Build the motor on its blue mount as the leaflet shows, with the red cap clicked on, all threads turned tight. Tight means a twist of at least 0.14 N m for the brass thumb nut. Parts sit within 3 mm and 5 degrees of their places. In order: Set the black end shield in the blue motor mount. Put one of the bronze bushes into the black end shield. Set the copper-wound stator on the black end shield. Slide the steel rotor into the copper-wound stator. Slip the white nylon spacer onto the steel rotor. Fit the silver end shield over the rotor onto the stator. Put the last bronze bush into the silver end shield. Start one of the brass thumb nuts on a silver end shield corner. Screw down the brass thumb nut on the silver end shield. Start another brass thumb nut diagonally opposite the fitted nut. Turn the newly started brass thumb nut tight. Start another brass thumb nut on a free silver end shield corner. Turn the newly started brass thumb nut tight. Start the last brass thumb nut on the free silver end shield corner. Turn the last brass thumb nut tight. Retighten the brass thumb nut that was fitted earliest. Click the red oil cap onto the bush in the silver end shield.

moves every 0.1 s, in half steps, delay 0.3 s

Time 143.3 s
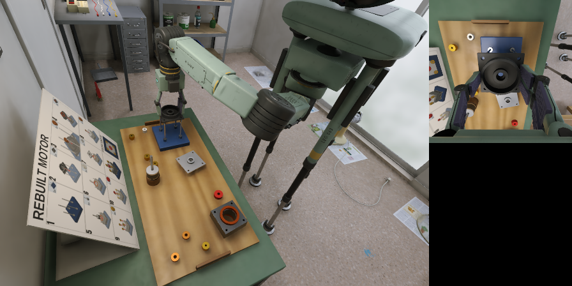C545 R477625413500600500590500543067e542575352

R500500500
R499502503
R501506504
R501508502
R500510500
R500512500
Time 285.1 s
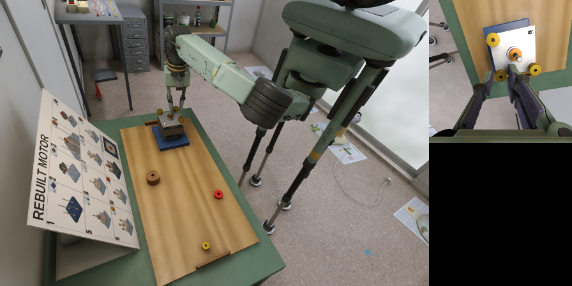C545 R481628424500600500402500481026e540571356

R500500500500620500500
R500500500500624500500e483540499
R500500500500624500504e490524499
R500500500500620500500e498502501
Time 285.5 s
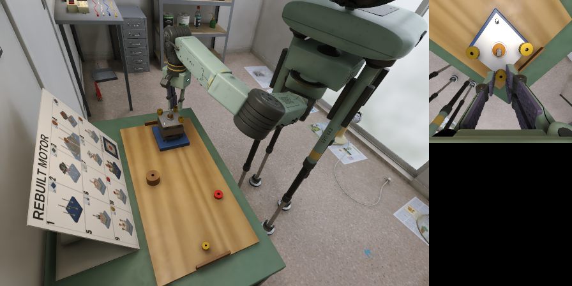C545 R481627424500600500414500551019e537578354

R500500500500622500500e500500500
R500500500500622500500e501496502
R500500500500626500500
R500500500500624500500e501494502
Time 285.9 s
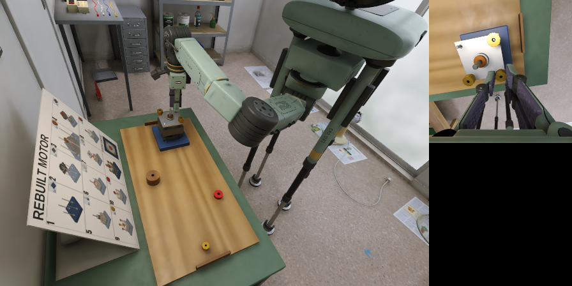C545 R481628424500600500486500599018e535583354

R500500500500624500500
R500500500500624500500e498500501
R500500500500624500500e500500500
R500500500500624500500e498500501
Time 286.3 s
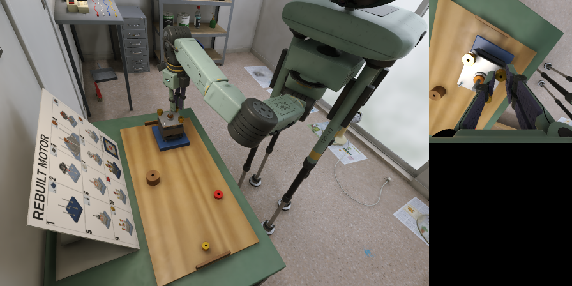C545 R480628424500600500568500573019e535583354

R500500500500622500500e501494502
R500500500498624501500
R500500500498620501500e498500501
R500500500500624500500e500498500
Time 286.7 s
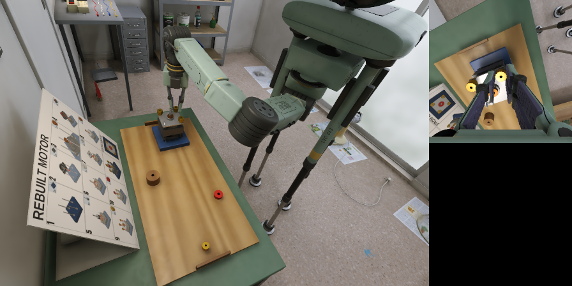C545 R480628424500600500600500492019e535583354

R500500500500624500500e500500500
R500500500500624500500e501496502
R500500500498624501500
R500500500498620501500
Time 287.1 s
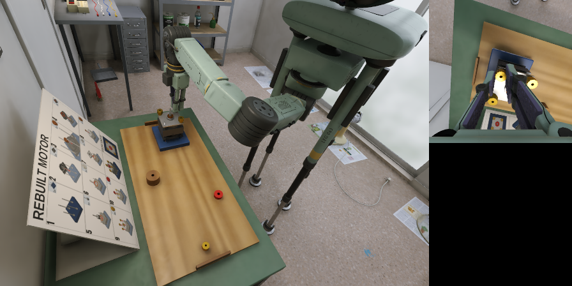C545 R480628424500600500556500417019e535583354

R500500500500612500500
R500500500500574500500
R500500500500528500500
hold
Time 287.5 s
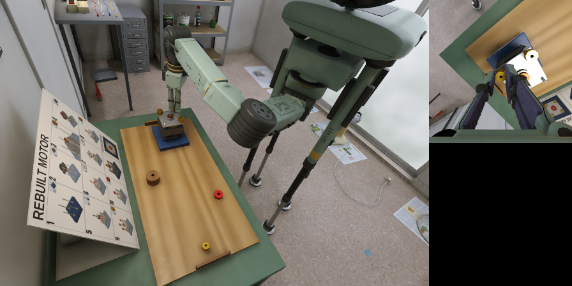C545 R481628424500600500471500404019e534586354

hold
R499500498500476500510
R499500498500446500507
R500500500500414500500
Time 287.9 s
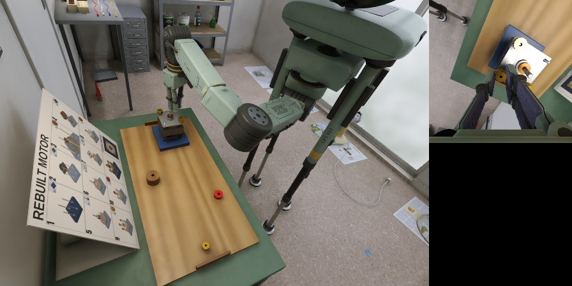C545 R481628424500600500441500419019e533588354

R501500502500392500500
R500498500500380500500
R500500500500376500500
R500500500500378500500
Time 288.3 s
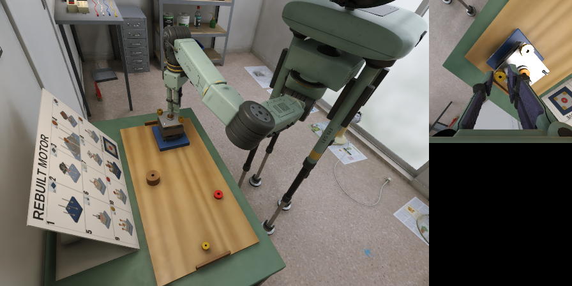C545 R480628424500600500473500404026e534585354

R500500500500376500500e518454505
R499498498501378502500e509476503
R499498498501378502500e506490501
R500500500502380499500e499506498
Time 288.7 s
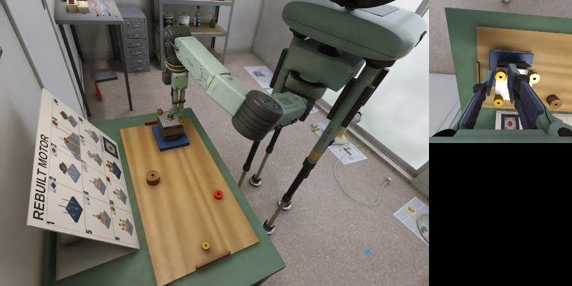C545 R481628424500600500548500412026e537578355

R500500500500378500500e500498500
R500500500500376500500e497504499
R500500500500378500500e502498499
R500500500500376500500e499506498
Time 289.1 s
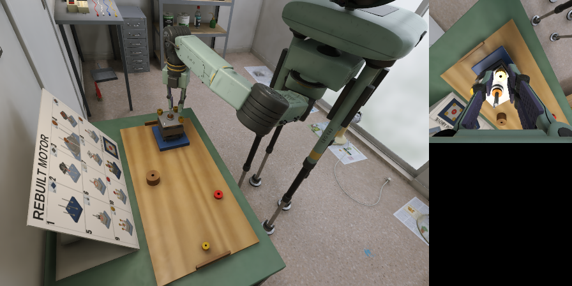C545 R480627424500600500600500493026e538574355

R500500500500378500500e501496502
R500500500500378500500e503496501
R500500500500376500500e503494501
R500500500500374500500e502500499
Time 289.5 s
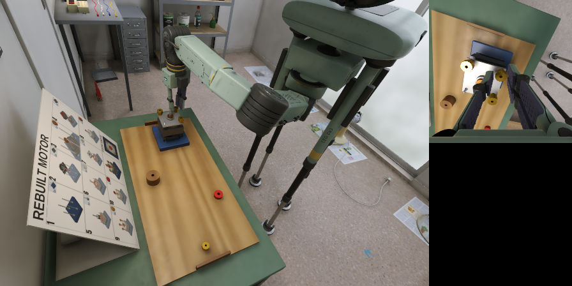C545 R480627424500600500567500574026e538574355

R500500500500378500500e500500500
R500500500500380500500e499504498
R500500500500376500500e500500500
R502500499500376500500e500500500
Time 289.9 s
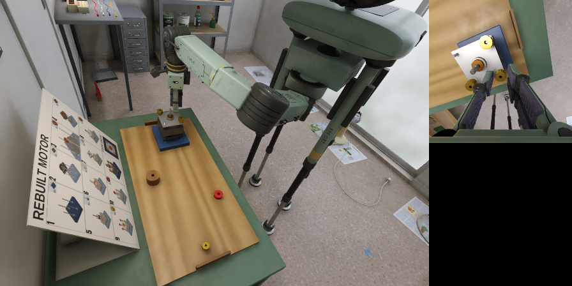C545 R480627424500600500494500600026e539574355

R502500499500378500500e500500500
R501500502500376500500
R501500502500386500500e510470508
R500500500500426500500
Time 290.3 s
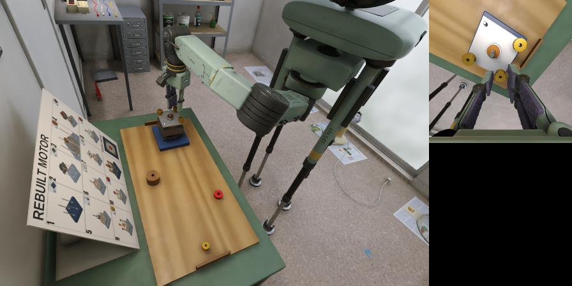C545 R480628424500600500419500558026e539574355

hold
hold
R500500500500500500500
hold
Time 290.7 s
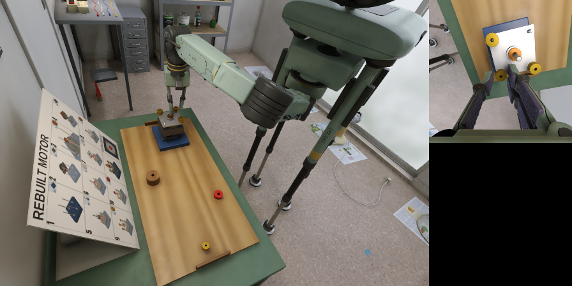C545 R481627424500600500403500476026e540570356

hold
R500500500500526500486
R500500500500554500500
R500500500500584500500
R500500500500608500500
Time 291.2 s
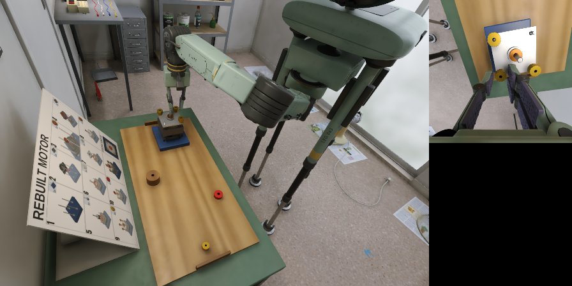C545 R481628424500600500404500473026e540569356

R500500500500620500500
R500500500500622500500e484544494
R500500500500622500504
R500500500500624500500
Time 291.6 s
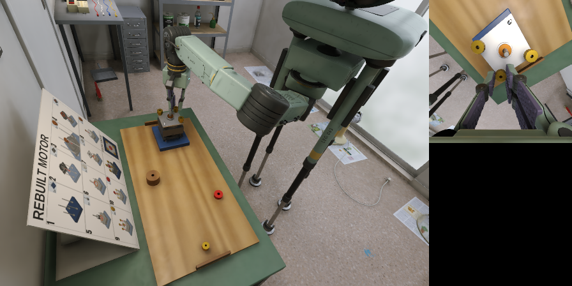C545 R481628424500600500405500530019e538575355

R500500500500622500500e497510499
R500498500500622500500
R500498500500622500500e503494501
R500498500500620500500e503496498
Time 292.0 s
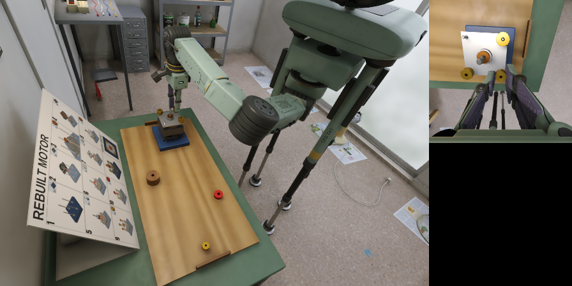C545 R481628424500600500454500589019e535583354

R500498500500622500500e502496499
R500498500500622500500e502498499
R500498500500622500500
R500498500499622498500e499494503
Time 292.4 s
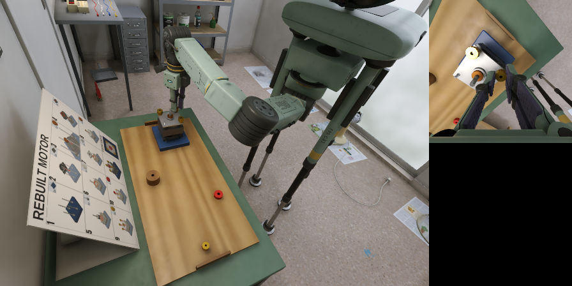C545 R480628424500600500550500586019e535583354

R500498500499622498500
R500498500500622500500e503492501
R500498500500622500500e502498499
R500498500500624500500
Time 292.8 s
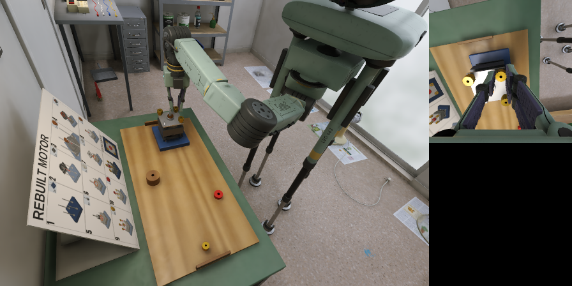C545 R480628424500600500599500515019e535583354

R500498500500624500500e500498500
R500498500500624500500
R500498500500622500500e504490499
R500498500500624500500e503494501
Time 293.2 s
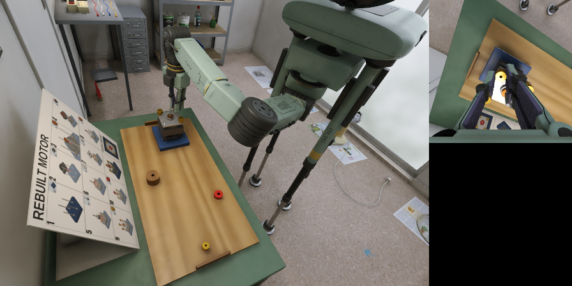C545 R480628424500600500574500433019e535584354

R500498500500624500500
R500498500501616502500
R500498500501572502500
hold
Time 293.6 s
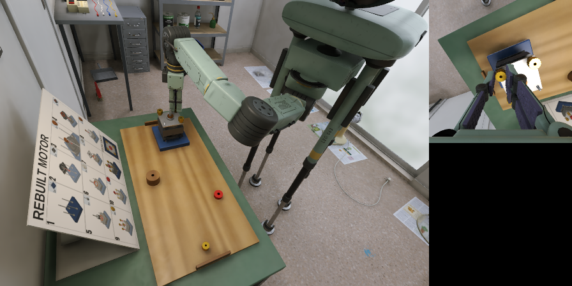C545 R481628424501600500494500400019e535583354

hold
hold
R500498500500476500510
R500498500500448500507
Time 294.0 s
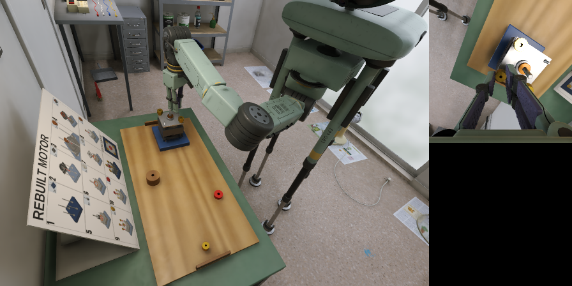C545 R481628424500600500442500419019e534587354

R500500500500414500500
R500500500500390500500
R500500500500380500500
R499500498500376500500
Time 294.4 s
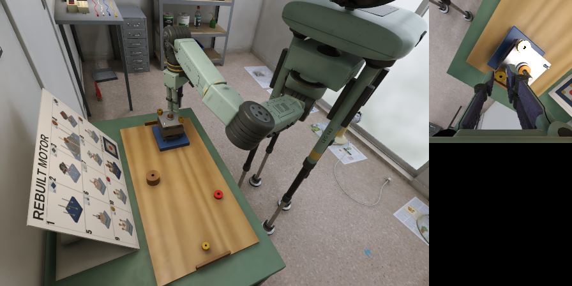C545 R481627424500600500457500410026e534586354

R499500498500378500500
R500500500500376500500
R500500500500378500500e505482504
R500500500500378500500e502496499
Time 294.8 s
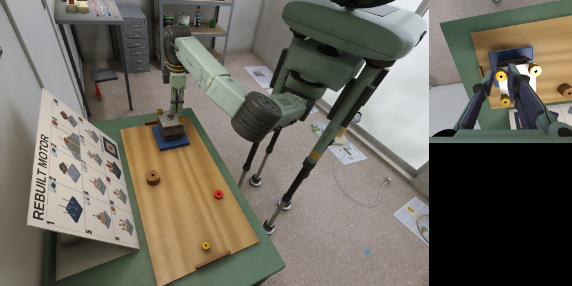C545 R480628424500600500538500408026e537579354

R500500500502378499500e499506498
R500500500500378500500e502500499
R500500500500378500500e499504498
R500500500500378500500e502498499
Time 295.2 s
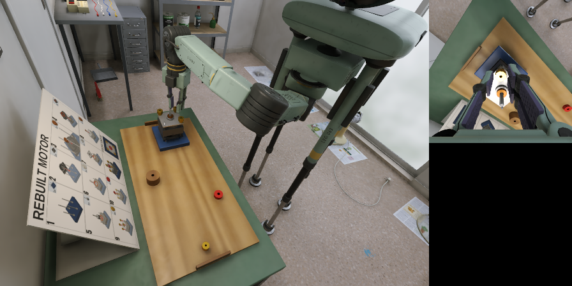C545 R480628424500600500596500473026e538574355

R500500500500378500500e501504497
R502500499500376500500
R500500500500376500500e502500499
R500498500500378500500e502498499
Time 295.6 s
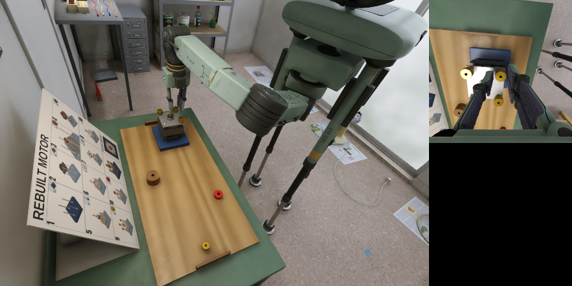C545 R480628424500600500582500558026e538574355

R500500500500378500500e499506498
R502500499500386500500e503496501
R500500500500426500500
R499500498500472500500
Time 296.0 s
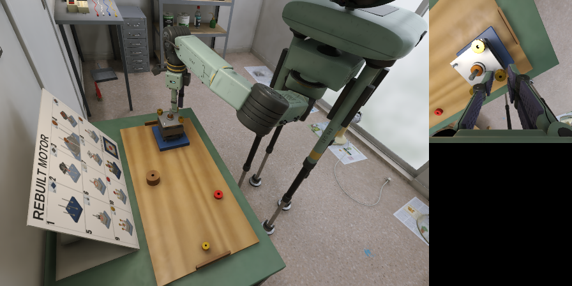C545 R480628424500600500505500600026e539574355

R500500500
hold
R500500500500504500486
R500500500500524500500
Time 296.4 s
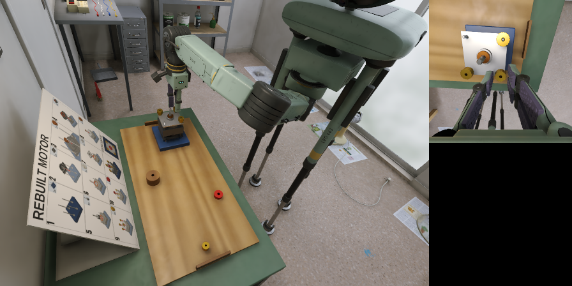C545 R480627424500600500452500588026e539573355

R500500500500550500500
R500500500498580501500
R498500501500600500500
R498500501500608500500
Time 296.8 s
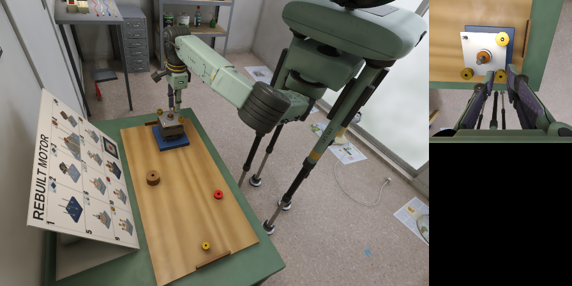C545 R481628424500600500458500591020e539573355

R498500501500612500504e483542497
R498500501500612500500
R500500500500612500500e497508499
R500500500500612500500
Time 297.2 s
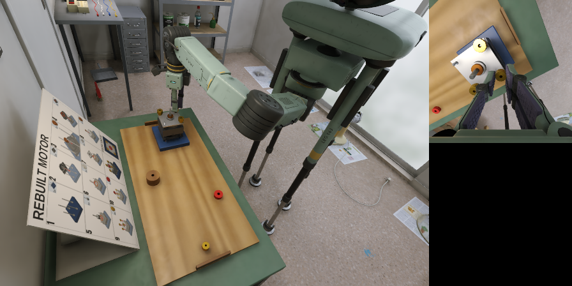C545 R480628424500600500523500597018e537579354

R500500500500612500500e499506498
R500500500502610499500e503492501
R500500500500612500500
R500500500500612500500e500500500
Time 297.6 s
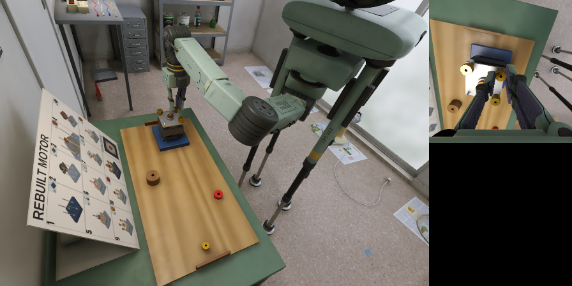C545 R480628424500600500587500549018e535583354

R500500500500610500500e501494502
R500500500500610500500
R500500500500610500500e499496503
R500500500500610500500
